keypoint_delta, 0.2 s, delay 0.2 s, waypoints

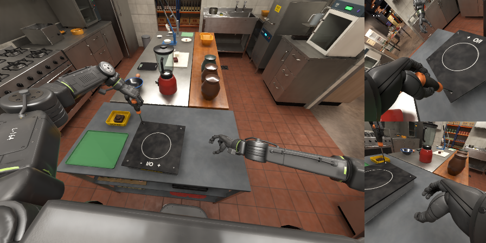R 153 549 273, -52 85 -5, -11 -1 99, 44, tips 13 11 105, 20 68 105, 6 68 105, -8 34 55, -18 33 50. L -253 465 481, 0 100 0, -99 0 13, 25, tips 13 -19 104, 20 -56 105, 5 -58 106, -9 -36 47, -18 -35 43. Base. Head 6 52. Camera 722, 0 78 62, 100 0 0

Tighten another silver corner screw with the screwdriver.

R501500500499499494499500502t499500500i500500500r500500499l500500500 L499495500514500486485500513t503480495i499509498m499509497r500500500l501501501 B500499500
